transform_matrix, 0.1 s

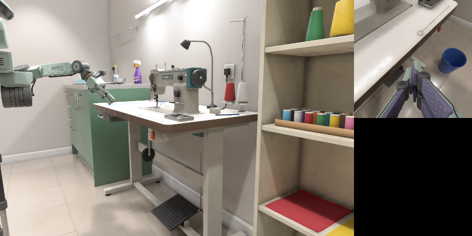R 632 -32 834, 46 -54 -71, -77 -64 -1, 0. Base. Camera 255 -1265 923, 53 83 -15, 84 -54 -1
matrix: 0.450 -0.769 0.455 0.632 -0.546 -0.640 -0.541 -0.032 0.707 -0.005 -0.707 0.834; gripper: 0.000
base: 0.000 0.000 0.000

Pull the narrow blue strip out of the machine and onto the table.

matrix: 0.449 -0.769 0.455 0.632 -0.546 -0.640 -0.542 -0.032 0.708 -0.005 -0.707 0.855
